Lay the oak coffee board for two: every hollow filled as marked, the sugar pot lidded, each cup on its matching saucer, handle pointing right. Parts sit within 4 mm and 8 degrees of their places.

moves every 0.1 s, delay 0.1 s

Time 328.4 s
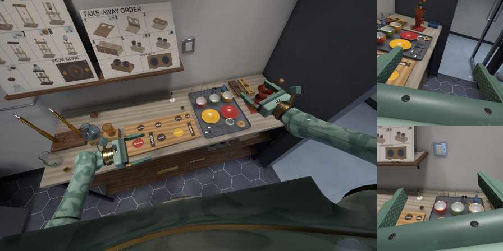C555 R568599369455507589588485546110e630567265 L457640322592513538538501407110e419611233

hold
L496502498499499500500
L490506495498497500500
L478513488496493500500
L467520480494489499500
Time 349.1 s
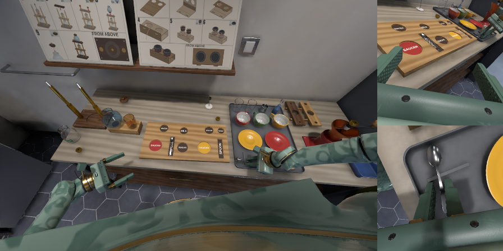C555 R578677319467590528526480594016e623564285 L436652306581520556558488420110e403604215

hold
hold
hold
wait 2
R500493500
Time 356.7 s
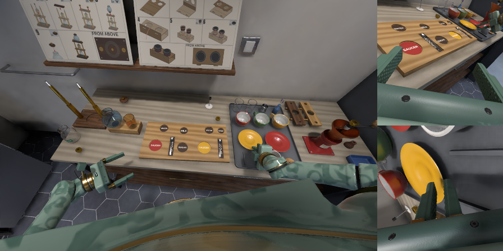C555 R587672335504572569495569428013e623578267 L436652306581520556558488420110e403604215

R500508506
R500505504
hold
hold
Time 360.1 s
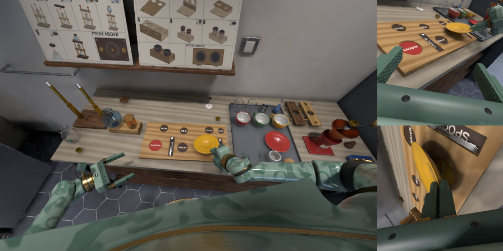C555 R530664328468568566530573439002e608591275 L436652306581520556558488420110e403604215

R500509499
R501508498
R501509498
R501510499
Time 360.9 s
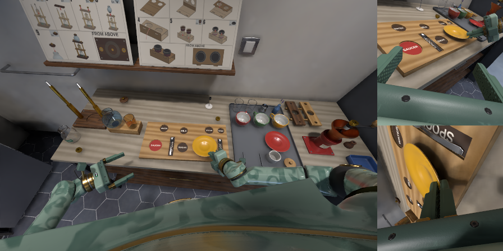C555 R530671327467567567530574440004e605595273 L436652306581520556558488420110e403604215

hold
R500499500500500500500
hold
hold
hold
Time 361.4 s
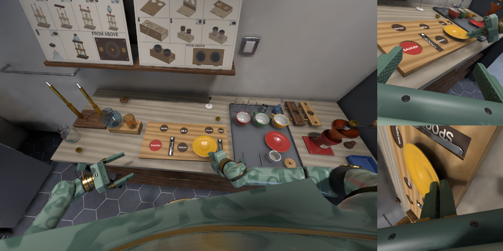C555 R530671327467567567529575440003e605595273 L436652306581520556558488420110e403604215

R500501500499500500510
hold
hold
hold
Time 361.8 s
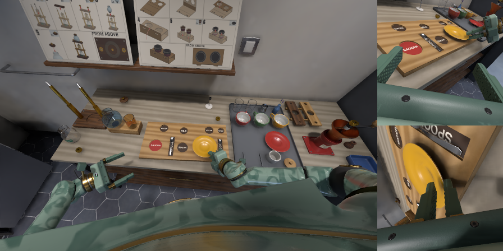C555 R530671327467567567529574440013e605595273 L436652306581520556558488420110e403604215

hold
R503496497500500499500
R506491494499500499500
R520484494498504499500
R536478497498510500500
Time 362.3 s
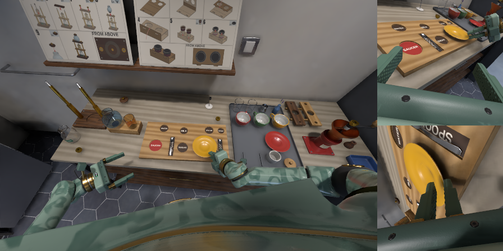C555 R531670326468568566530574439013e607593273 L436652306581520556558488420110e404604215

R548482502497518500500
R552490509496524500500
R552498512495527500500e510492494
R549503513496529500500e504497496
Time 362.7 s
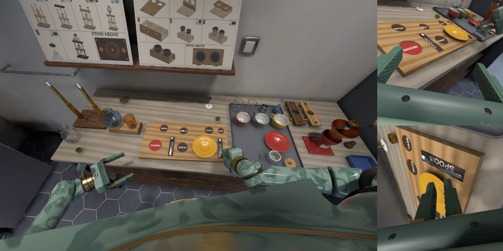C555 R548663327483571569515571431013e616587269 L436652306581520556558489420110e403604215

R545506512497530499500
R543506510497530499500
R541506509497530499500
R540506508498530499500
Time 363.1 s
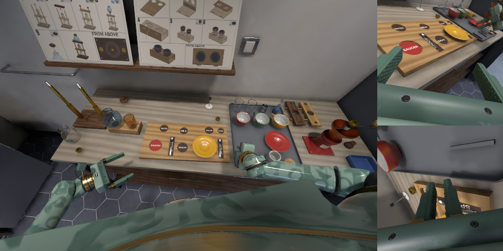C555 R570664332514575565481567428013e616588267 L436652306581520556558488420110e403604215

R540506508499530499500
R539505507500530498500
R540503507500529498500e489510503
R541501507501529498500e490508505
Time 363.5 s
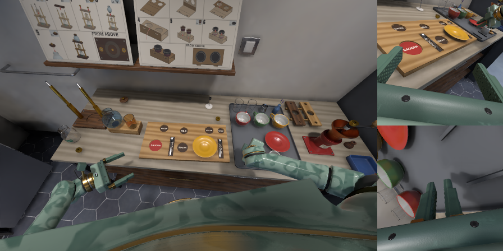C555 R584666335538575554457566439013e613591266 L436652306581520556558488420110e403604215

R540499507501527498500e491506505
R537498506501524498500e492505505
R530498504501518498500
R521498503501512499500
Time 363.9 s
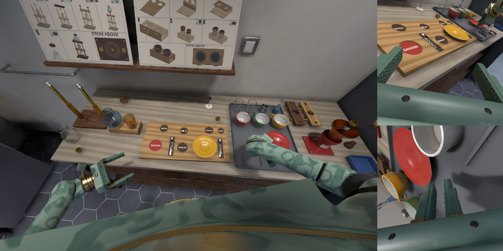C555 R601666338557573537438568460013e609593268 L436652306581520556558488420110e403604215

R511498502501506499500
hold
hold
R502503500
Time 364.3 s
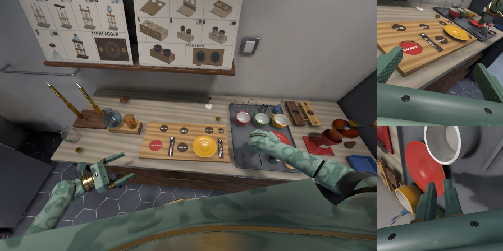C555 R607666339562572531435569469013e609594269 L436652306581520556558488420110e403604215

R505508502
R508513504
R510516505501499500500
R510515504
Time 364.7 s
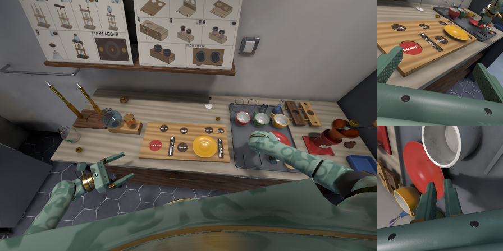C555 R609669340562572531435569469013e608594270 L436652306581520556558488420110e403604215

R508512504
R505508503
R503505501
R502503500
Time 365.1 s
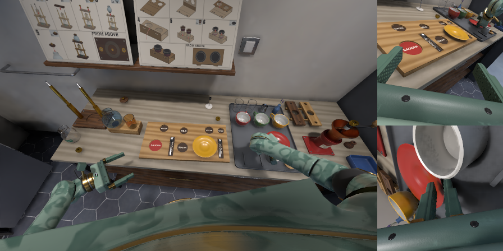C555 R612675342562572532436570469013e606595271 L436652306581520556558488420110e403604215

hold
hold
R500499500500500500487
hold
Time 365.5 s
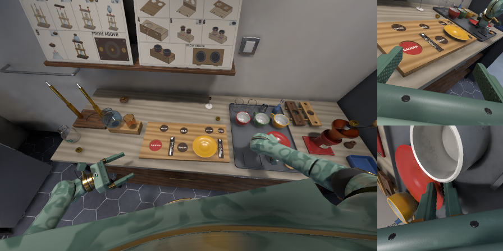C555 R613675342562572532436570468013e606595271 L436652306581520556558488420110e403604215

hold
hold
hold
hold
R498493500
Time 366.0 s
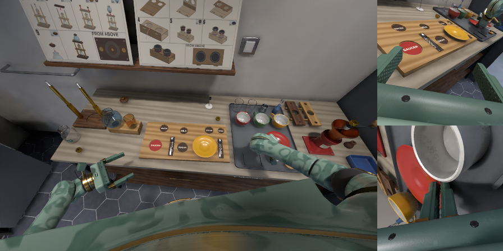C555 R613675342562571532436570469005e606595271 L436652306581520556558488420110e403604215

R496483500
R486470501499497501500
R473461501500493501500
R458464497500485500500e511493495
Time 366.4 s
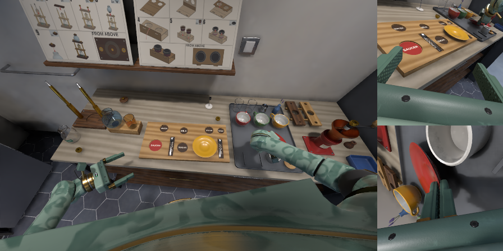C555 R608666342561572534436569466003e608593270 L436652306581520556558488420110e403604215

R447475492501478499500e506496495
R441484490501474499500e501500496
R440489491501473499500e498502498
R439492494501472499500e496503502
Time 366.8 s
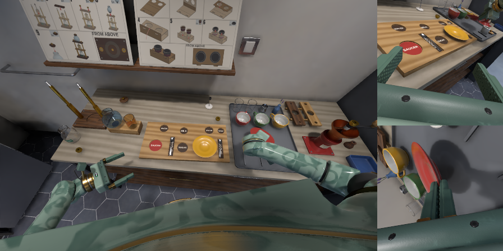C555 R586657339548571551450570449002e611592268 L436652306581520556558488420110e403604215

R438494498502471499500e493504506
R438494500502471500500e492504510
R438495501501472500500e490503512
R437495502501471500500e488503515
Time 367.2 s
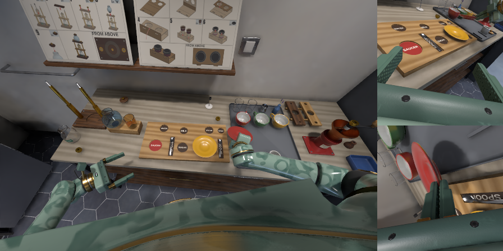C555 R561655338524570567475571434002e609593269 L436652306581520556558488420110e403604215

R437496503501471500500e486503518
R436497502502472500500e484503519
R434497501502472501500e480503521
R433498499501473501500e476504522
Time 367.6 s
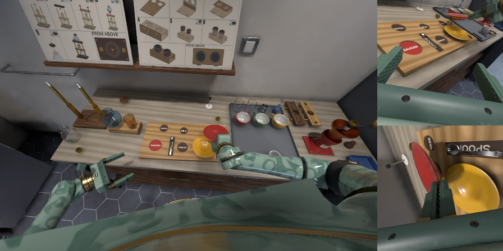C555 R535654338496569572503572431002e603595276 L436652306581520556558488420110e403604215

R432500498501474500500e472505523
R431501497501476501500e467505522
R431502496501477501500e463504522
R431504494501479501500e459503520
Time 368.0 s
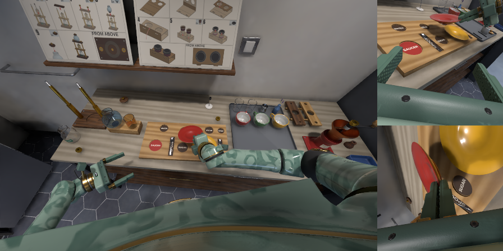C555 R506655338471569566527572436002e592597285 L436652306581520556558488420110e403604215

R432505493501481501500e455503518
R438505492501485501500e456502514
R447505493501488501500
R462504494501492501500
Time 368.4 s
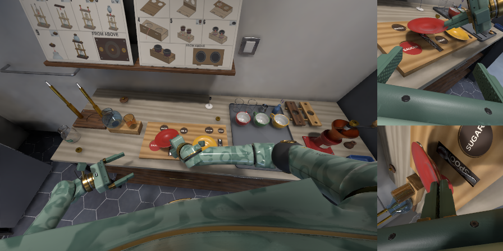C555 R480658335455568557541573446002e574598293 L436652306581520556558488420110e404604215

R477502496500496500500
R490500499500498500500
hold
R500499500
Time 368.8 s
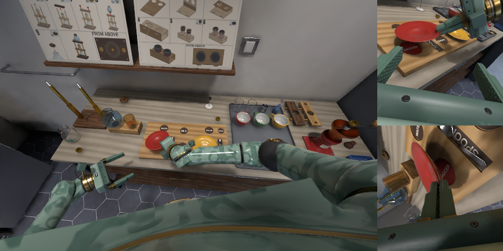C555 R471659334451568555544573448002e565598294 L436652306581520556558488420110e404604215

hold
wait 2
R496501500
R491505500
R488512499
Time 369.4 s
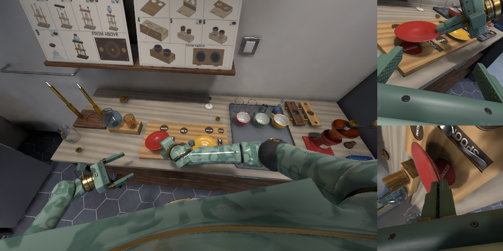C555 R470659334451568555544573448002e564598294 L436652306581520556558488420110e403604215

R489517499
R493515499
R498511499
R501509498
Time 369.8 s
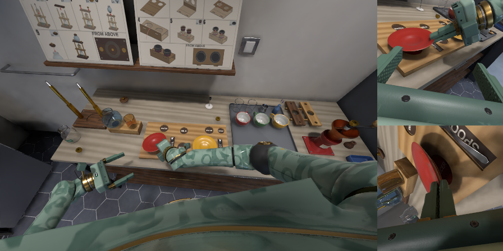C555 R466665334451568555545573448002e558600292 L436652306581520556558488420110e404604215

R501509498
R501509498
R501509499500500500500
R501509500
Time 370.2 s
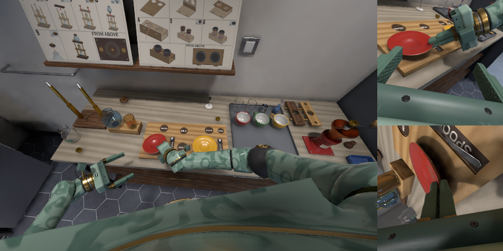C555 R466669333451567555544574449002e557601291 L436652306581520556558489420110e403604215

R500508500
hold
R500502500
hold
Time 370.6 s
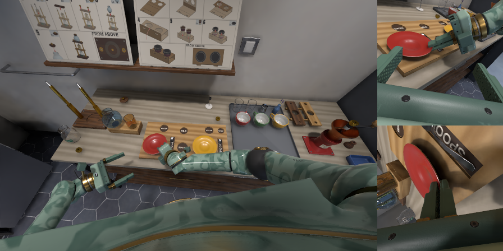C555 R466672333451567556544574449003e556602289 L436652306581520556558488420110e403604215

hold
R500499500500500500500
hold
R500500500
hold
R500499500500500500500
hold
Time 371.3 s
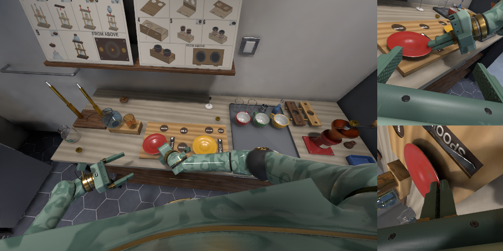C555 R466671333450566556543575449003e556602289 L436652306581520556558488420110e403604215

hold
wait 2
R500501500500500499510
hold
R500501500499500500500
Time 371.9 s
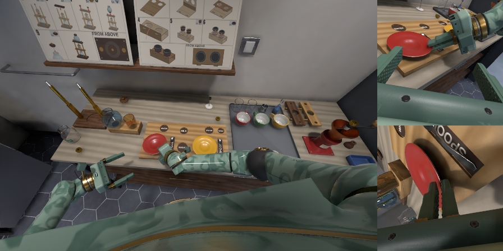C555 R466671333451566556543575450013e556602289 L436652306581520556558488420110e404604215

R500499500
R502497498499500499500
R506494496499500498500
R516489492499500498500
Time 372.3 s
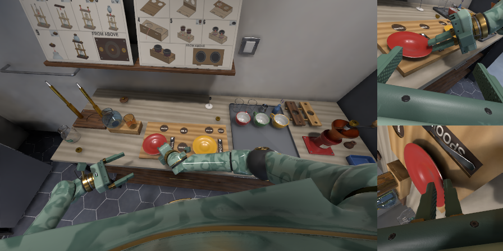C555 R467671332451567555544574449013e556602289 L436652306581520556558488420110e404604215

R531482488499500497500
R546481486499500495540
R558483487499500493540
R564488488499499491540e555485501
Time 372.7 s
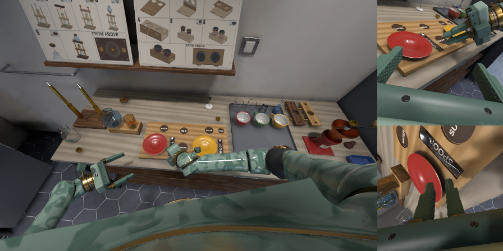C555 R484663327456571554549570448048e576600290 L436652306581520556558488420110e403604215

R567491489498499489525
R568494491498500487500
R571497493498500485500
R570499495497500484500
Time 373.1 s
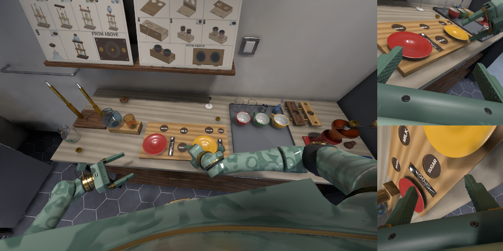C555 R509660323467578552559561447073e592594289 L436652306581520556558488420110e404604215

R571500496497500483500
R572500496497500483500e536471496
R572500497497500483500
R573500498497500482500
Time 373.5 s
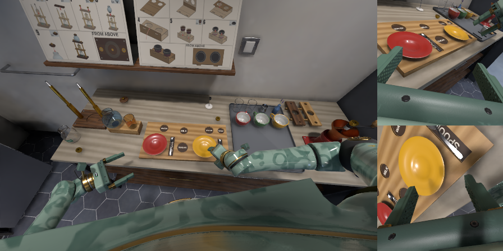C555 R538660321486586549571543445073e608583287 L436652306581520556558488420110e404604215

R573500498497500482500
R573500498497500483500
R571499499497499484500
R570499500497499485500
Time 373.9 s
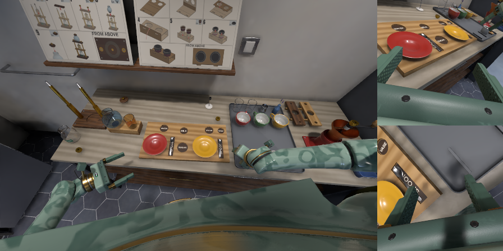C555 R571659320509589545581520444073e623569281 L436652306581520556558488420110e403604215

R570499500497500487500
R567498501498500488500
R560498501499499490500
R547499500499499493500
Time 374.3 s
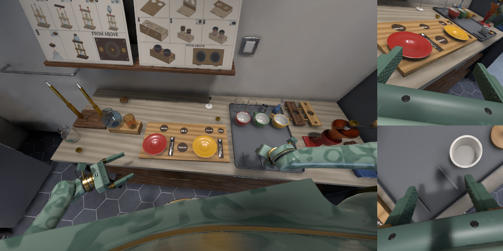C555 R596659321523588542583505444073e628561276 L436652306581520556558488420110e403604215

R531499500499500496500
R516499500
R507499500
hold
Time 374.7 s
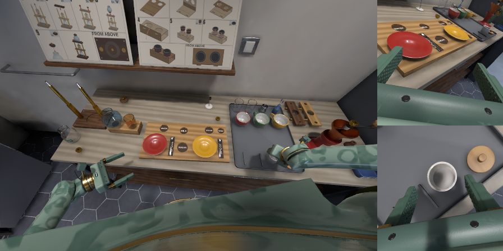C555 R608658321527587541583501444073e632556273 L436652306581520556558488420110e403604215

hold
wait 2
R501506502
R503513504
R505522506
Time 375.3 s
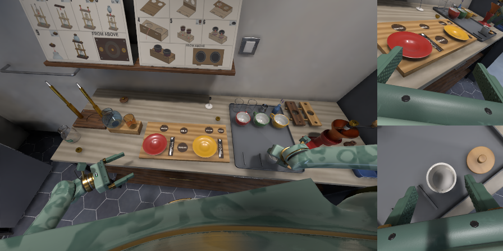C555 R608660321527587541583501444073e631556273 L436652306581520556558489420110e403604215

R506527508e490517511
R505526508e489516511
R504521508
R503514504
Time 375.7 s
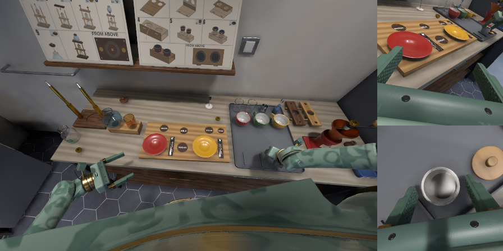C555 R610671324527587541583500444073e628563277 L436652306581520556558488420110e403604215

R502509502
hold
hold
R500500500
